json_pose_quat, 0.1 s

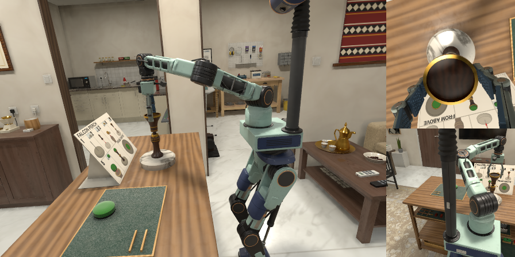R 577 -53 268, 0 0 -100, 1 100 0, 88. Camera 397 1028 525, -3 -95 -30, -100 5 -6
{"arm": {"position": [0.577, -0.053, 0.268], "rotation": [0.001, -0.007, -1.000, 0.002], "gripper": 0.088}}

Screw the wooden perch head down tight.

{"arm": {"position": [0.576, -0.053, 0.269], "rotation": [-0.001, -0.007, -1.000, -0.002], "gripper": 0.102}}
